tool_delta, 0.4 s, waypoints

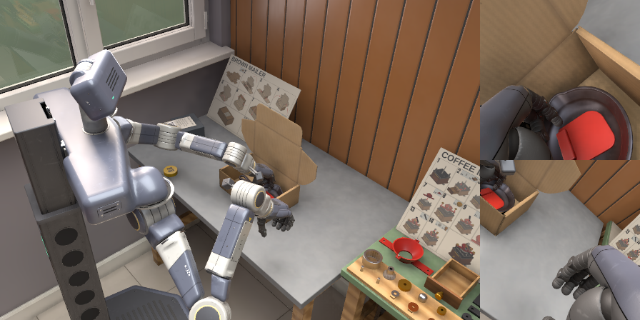R 95 994 966, 0 100 0, 70 0 71, 35, tips 15 22 124, 21 71 126, 4 72 126, -13 72 122, -27 75 109. L 91 1148 1301, 0 100 0, -81 0 -58, 31, tips 15 -15 125, 15 -79 126, 7 -43 74, -10 -41 64, -22 -40 58. Base. Camera 1175, 0 61 79, 100 -1 0

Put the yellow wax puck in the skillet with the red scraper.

R500500500500500500499t499500500m500500500r500499500l499500500 L500501477500500501499t500499500i500500500m500500501r500501502l500500500 B500500500
